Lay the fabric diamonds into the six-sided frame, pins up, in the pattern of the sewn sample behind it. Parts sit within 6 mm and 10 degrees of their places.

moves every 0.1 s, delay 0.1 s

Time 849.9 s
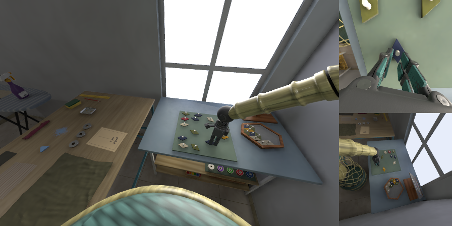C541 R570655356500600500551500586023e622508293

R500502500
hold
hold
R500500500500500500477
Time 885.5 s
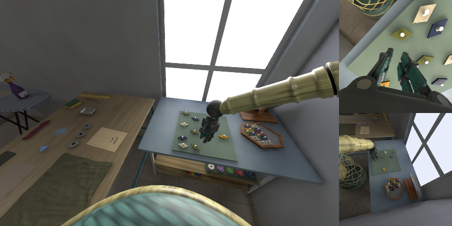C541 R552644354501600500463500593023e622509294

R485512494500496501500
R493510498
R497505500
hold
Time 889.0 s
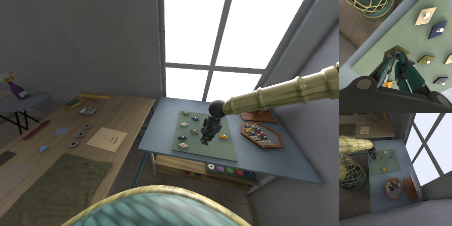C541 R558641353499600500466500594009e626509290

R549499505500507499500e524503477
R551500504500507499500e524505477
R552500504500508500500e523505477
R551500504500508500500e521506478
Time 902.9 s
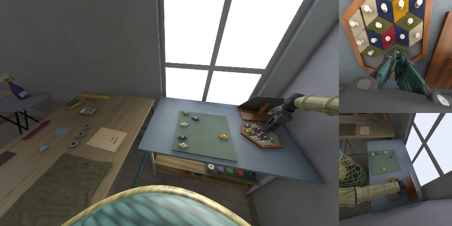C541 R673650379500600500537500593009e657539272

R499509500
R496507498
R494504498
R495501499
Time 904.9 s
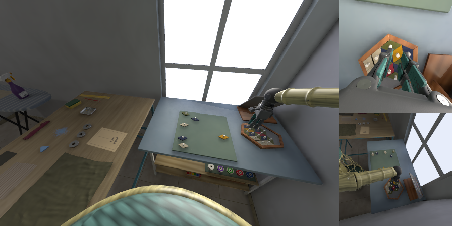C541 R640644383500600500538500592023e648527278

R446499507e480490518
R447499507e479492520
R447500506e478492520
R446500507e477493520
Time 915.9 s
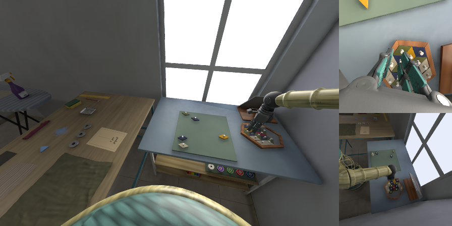C541 R634644373500600501564499577023e647519273

R452500486499496500500
R451500487500495501500
R451500489500495501500
R451499491500495501500
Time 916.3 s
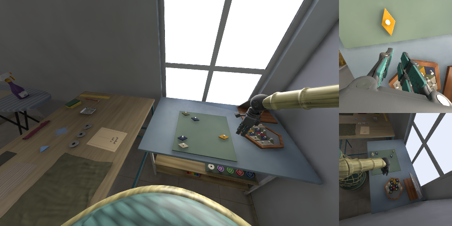C541 R613644366501600500558500581023e641512276

R450499492499496500500e479488514
R450500493499496500500e476488517
R450500495500495501500e476491517
R450499496500495501500
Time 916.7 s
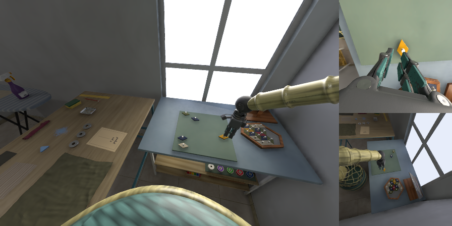C541 R591644363501600500552500585023e632506282

R450499497500495500500
R449500499500495500500
R449500500500496501500
R450500501500496501500e471497520
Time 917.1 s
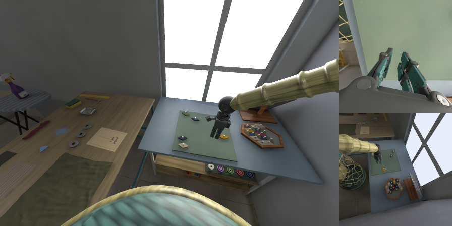C541 R568643362501600500546500589023e620503291

R451500503500495500500e468497521
R449499505500495500500e469500521
R449501506500495501500e469503521
R451503506500495501500
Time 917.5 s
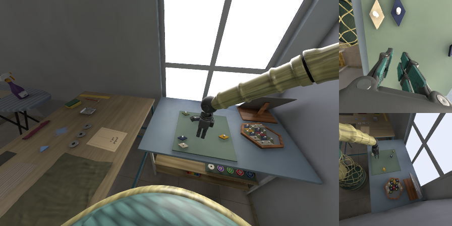C541 R546644363501600500539500592023e606502300

R457506506500496501500
R467510506500496500500
R479512504500497500500
R490511503501498501500
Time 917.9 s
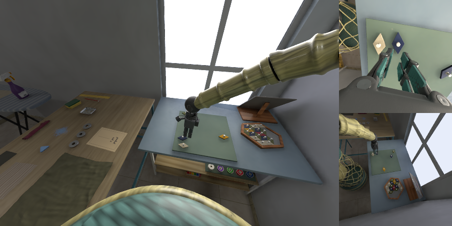C541 R527646366501600499533500594023e594506309

R496507501
R499503500500499500500
hold
hold
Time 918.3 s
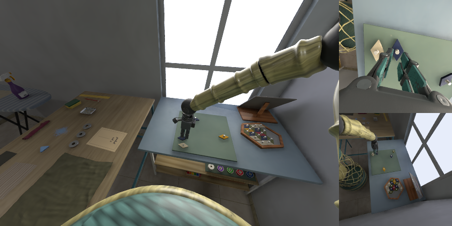C541 R524650367500600500531500595023e591508312

R501500499
R501502499
R501507500e497502502
R501511500e496504504
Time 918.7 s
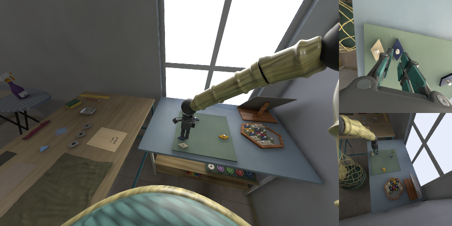C541 R525650367500600500530500595023e591508312

R500512500e497505505
R500509500e497505504
R500505500e498503502
R500502500
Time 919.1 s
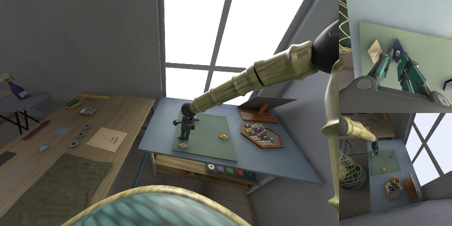C541 R525655366500600500531500595023e590510314

R500501500500501500477
hold
hold
hold
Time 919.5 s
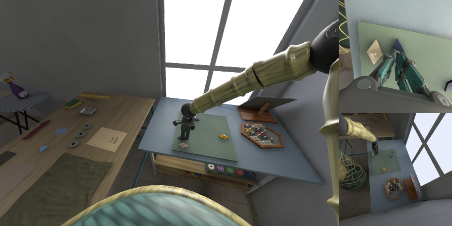C541 R525655367500600500531500595009e590511314

R500498500
R500493500
R501486500500499500500
R505478500500498500500
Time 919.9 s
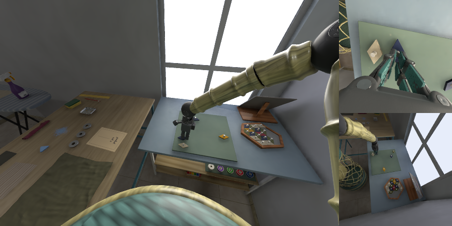C541 R525654367500600500531500595009e590510313

R513473499500497500500
R529475498500496500500e528488479
R542481498500495500500e536492477
R549489499500494500500e540499477
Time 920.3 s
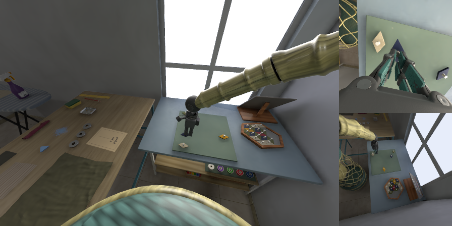C541 R532644366500600500527500596009e598505306

R551496498499495500500e538503479
R551499498499495500500e537505479
R551500498500495500500e536506478
R552501497500495499500e534507477
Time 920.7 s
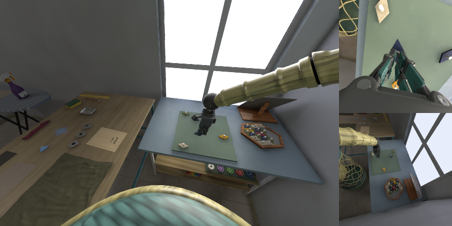C541 R554641365499600500519501598009e616506296

R552500498500495499500e533507476
R551500498500495499500e531507476
R551500498500494500500e530508476
R551500498500494500500
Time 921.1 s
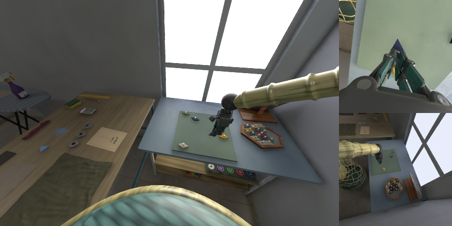C541 R577641364500600500511500599009e631509285

R552500498500495499500
R551500498500495499500
R551500497500495499500
R551500498500495499500
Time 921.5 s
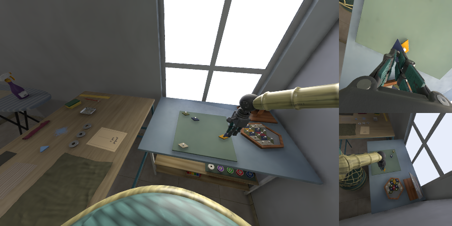C541 R600641363500600500502500600009e644514274

R551500498500495500500e519510478
R551500498500495500500
R551500498500495499500
R551500498500495499500
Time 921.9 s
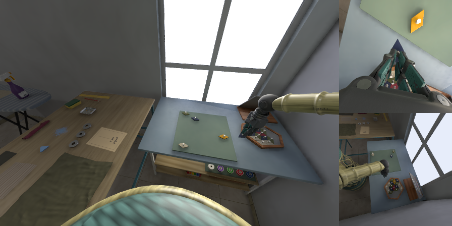C541 R623641362499600500494500600009e653520264

R551500498500494499500
R551500497500494499500
R550500497501495499500
R551500498501495499500e510511488
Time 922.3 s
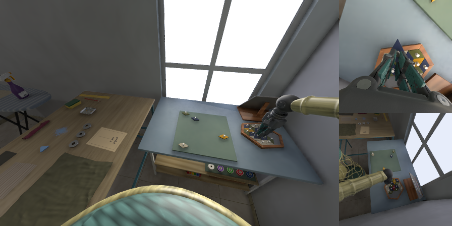C541 R646641361500600499486501599009e660526256

R551500499500495500500e508511491
R550504498500495500500
R547509498500495499500
R537513498500495499500
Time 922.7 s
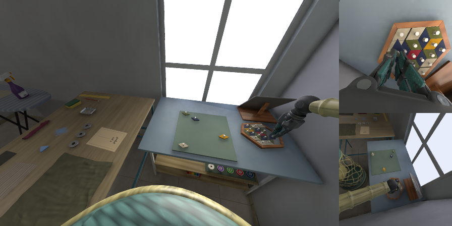C541 R669642360499600500478500598009e665532251

R524516499500496499500
R511514501501497499500
R503511501
R500505500500499499500
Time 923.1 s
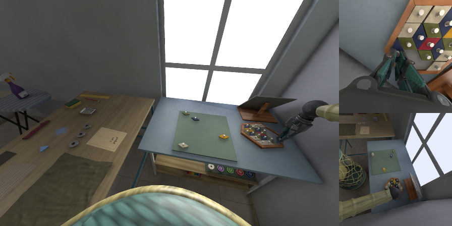C541 R681648359499600500472500596009e667539251

hold
hold
hold
hold
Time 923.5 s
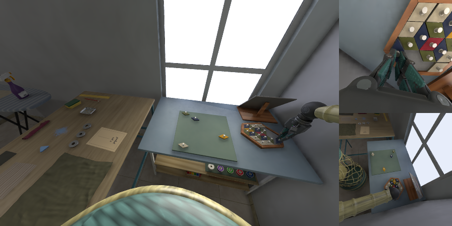C541 R681650359500600500471500596009e667539251

R499500501
R498499501
R498499501
R500499500
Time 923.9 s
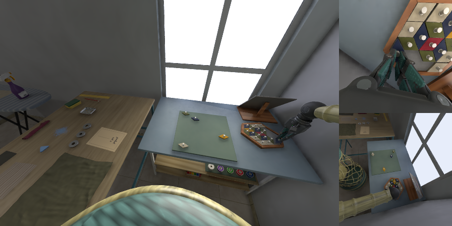C541 R681650359500600500471500596009e667539252

hold
hold
R500503500
R500507500
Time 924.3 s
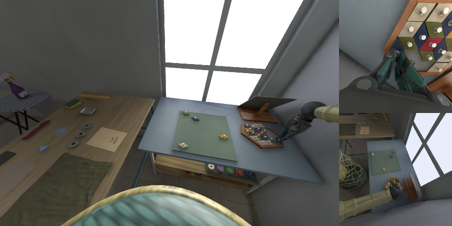C541 R681650360500600500471500596009e667539252

R500509500
R500509500
R499506499
R498503498
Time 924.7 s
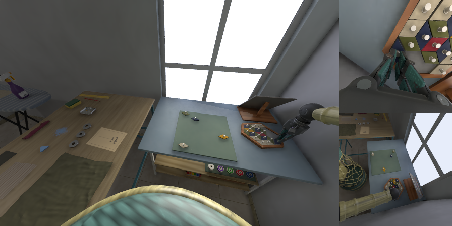C541 R681653359500600500471500596009e667541253

R498501498
R499500499500500500513
hold
hold
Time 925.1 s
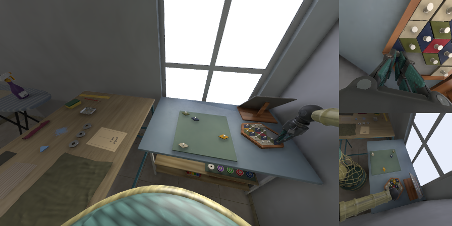C541 R681654359500600500471500596011e667542252

hold
R499498500
R499493500
R498487500
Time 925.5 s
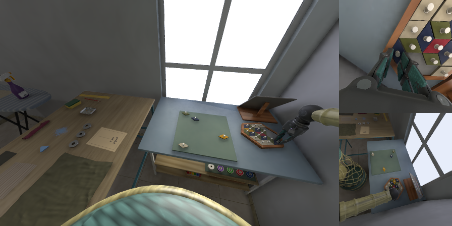C541 R681654359500600500471500596023e667542252

R493480501500501500500
R485477502
R470481504e494483502
R457487506e491481507
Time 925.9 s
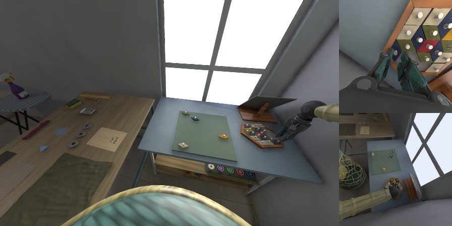C541 R678647359500600500472500596023e666538251

R451494507500501500500
R450497507
R451499506
R451499507500501501500
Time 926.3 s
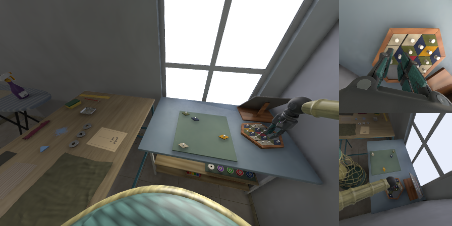C541 R658644362501600500473500596023e663531255

R450499507
R451499507
R451500507499501500500e484489521
R452500506e482488522
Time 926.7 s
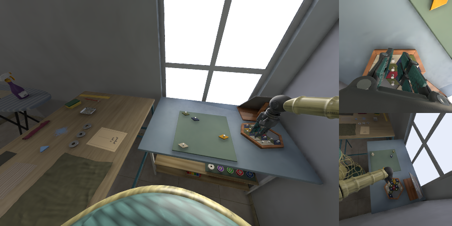C541 R636643365500600500474500596023e658527262

R451500506e483490521
R451500506e483492521
R451502507500501501500e482494523
R453504507e481495523
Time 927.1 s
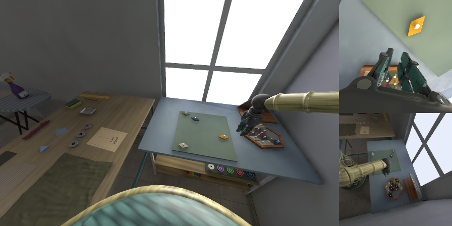C541 R615644368501600500475501597023e649522272

R462508505
R474511503500501500500
R486511501
R493509501
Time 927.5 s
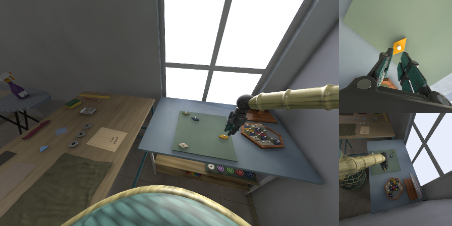C541 R598647370501600499476501597023e642521282

hold
hold
R500500500
hold
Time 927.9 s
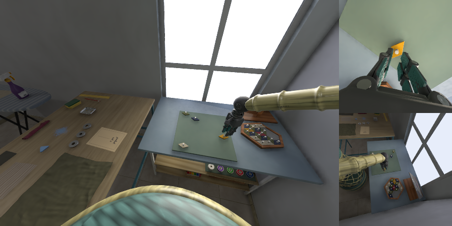C541 R596649371500600499476501597023e641522283

R501500500
hold
R501499499
R501500499
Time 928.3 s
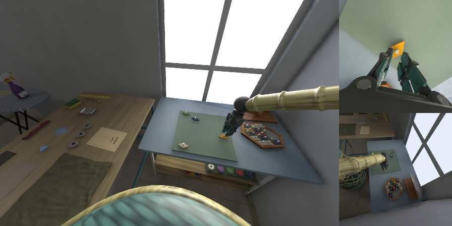C541 R596649371500600500476501597023e641522283

hold
hold
hold
R499504500
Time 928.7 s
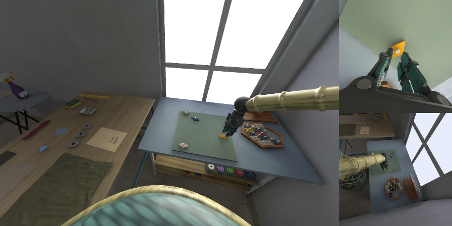C541 R597649370500600500476500597023e642522283

R498509500
R499512500
R500511500
R500507500
